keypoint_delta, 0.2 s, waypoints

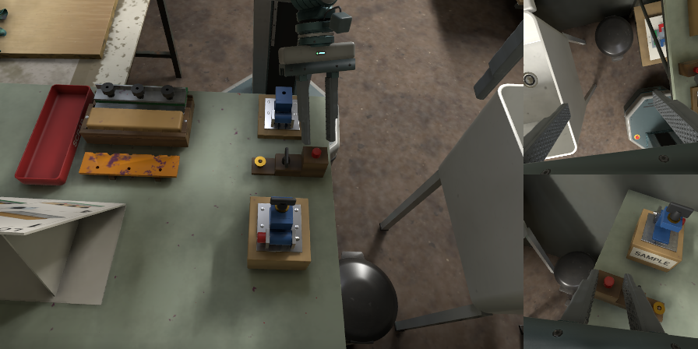R 129 544 381, 11 73 -67, -98 -3 -18, 38. L 394 356 332, 0 100 0, -100 0 9, 128. Base. Camera 1451, 3 88 48, 100 -4 0

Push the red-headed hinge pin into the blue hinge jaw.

R502511491501492492500495495 L500500500 B500500500
